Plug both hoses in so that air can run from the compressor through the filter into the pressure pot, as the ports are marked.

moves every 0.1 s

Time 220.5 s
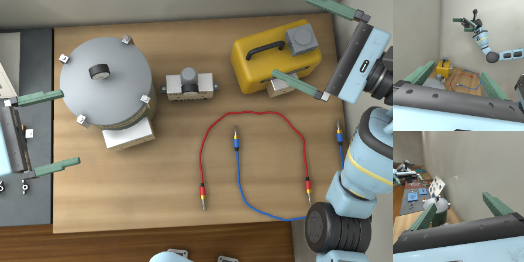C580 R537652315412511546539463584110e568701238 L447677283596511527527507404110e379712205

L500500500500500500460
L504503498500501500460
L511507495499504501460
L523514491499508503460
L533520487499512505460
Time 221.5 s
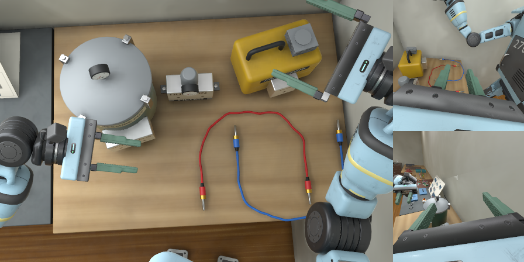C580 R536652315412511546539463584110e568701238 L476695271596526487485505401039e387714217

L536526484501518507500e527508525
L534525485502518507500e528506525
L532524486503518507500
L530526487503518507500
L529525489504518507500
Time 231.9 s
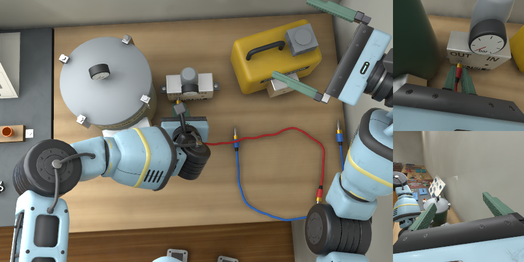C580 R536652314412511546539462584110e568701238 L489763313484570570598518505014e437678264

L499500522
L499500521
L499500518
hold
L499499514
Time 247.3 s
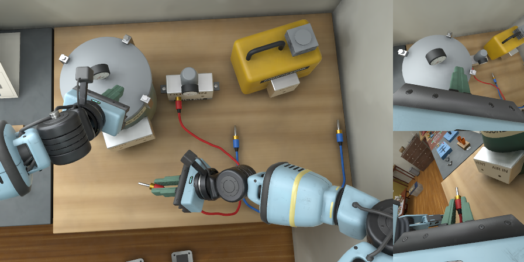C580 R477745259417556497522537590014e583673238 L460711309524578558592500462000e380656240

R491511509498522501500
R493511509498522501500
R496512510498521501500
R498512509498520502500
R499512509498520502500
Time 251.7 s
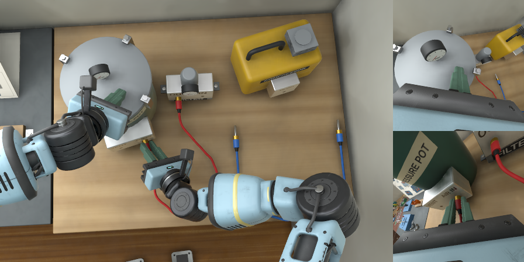C580 R468762287447550569582550527014e561691250 L460718309524575561592501462000e380661240

R495499517
R495499518
Re492497506
hold
hold
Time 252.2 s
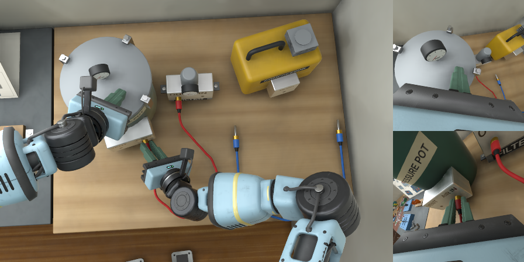C580 R468762288447550568582550527014e561690251 L460718309524575562592502462000e380661240

R497499511 L501515497
R499499505 L500509498
R500499501 L500505499
R501499498 L499502500
R501499497 L499501500
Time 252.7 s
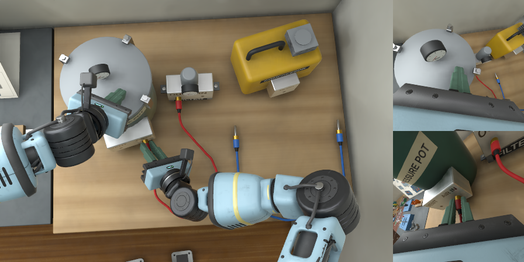C580 R468762287447550569582550527014e561691250 L460718309524577559592500462000e380661240

hold
hold
hold
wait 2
L501503498
hold
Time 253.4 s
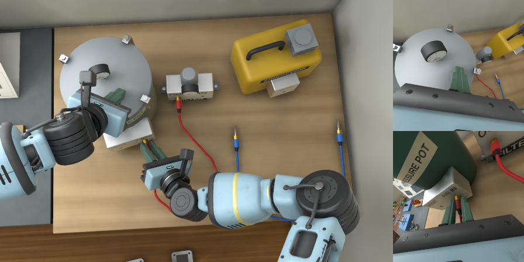C580 R468762287447550569582550527014e561691250 L460718309524578558592500462000e380661240

hold
R501499498501500500520
R501498499 L501502498
R505495496 L501496496
R510491492 L501489493
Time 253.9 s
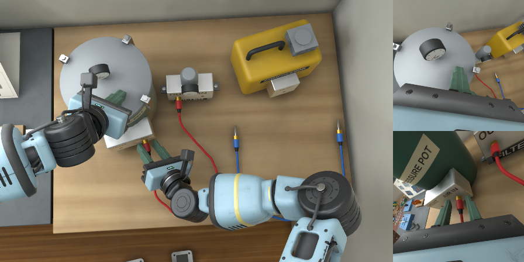C580 R469761287447549569582549528034e562691250 L460718308524578558592500462000e380660240

R518485491502501499500e517490493 L504480486
R526484491504502497500e520488490 L509476477
R537492494506505492500e522490487 L513473473
R548502496507507487500e521493486 L514475474
R554508497506508484500e523498481 L511482480
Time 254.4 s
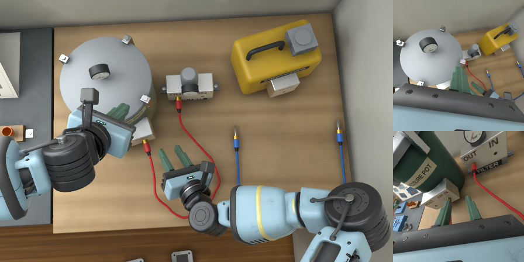C580 R483755283455548575588540527034e573685244 L464705298524578558592500462000e380652239

R556509497505509483500e525501477 L507488487
R558507496504509484500 L504493494
R558507496503510484500e523498475 L501499498
R555507498501510486500
R549508499500508488500
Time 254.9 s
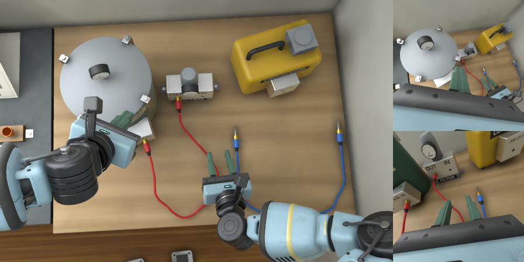C580 R517759282486552584599508511034e586684231 L467701293524578558592500462000e380649239

R537508502500505492500
R523508504500503496500
R510505503
hold
R500500500
hold
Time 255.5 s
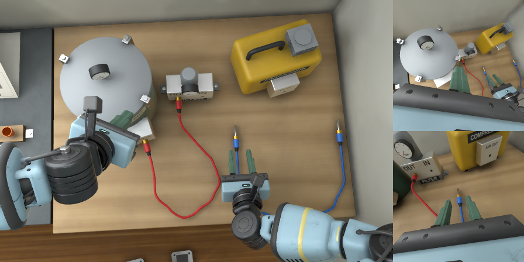C580 R529762283495552585600500506034e589683227 L467701293524578558592500462000e380649239

hold
hold
L500499501
hold
R500501499 L500499501
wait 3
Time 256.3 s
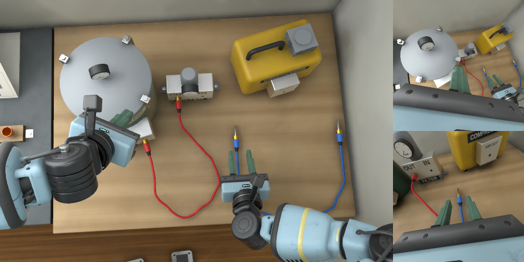C580 R529762282495552585600500506034e589683227 L467700294524578558592500462000e380649239

R499505507
R498510514500501500500
R498516518
R498520518e487508515
R499518513499500500500
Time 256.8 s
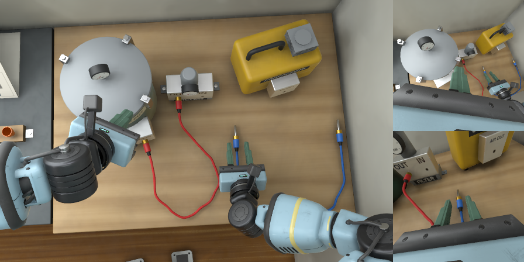C580 R528769289496552585600500505034e584686232 L467700294524578558592500462000e380649239

R499513508
R500508504
R500506502
hold
hold
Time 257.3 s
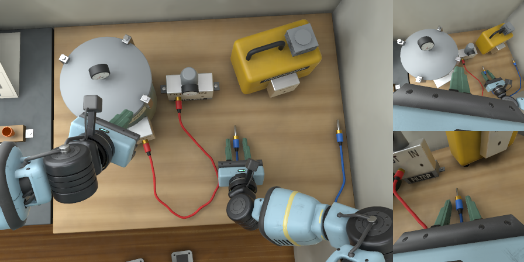C580 R527773292496553585600500505034e582689234 L467700294524578558592500462000e380649239

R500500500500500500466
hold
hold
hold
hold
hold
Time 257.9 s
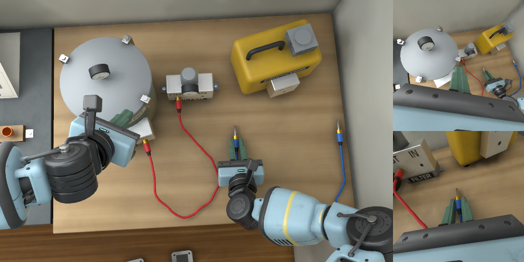C580 R527773292496553585600500505014e582689234 L467700294524578558592500462000e380649239

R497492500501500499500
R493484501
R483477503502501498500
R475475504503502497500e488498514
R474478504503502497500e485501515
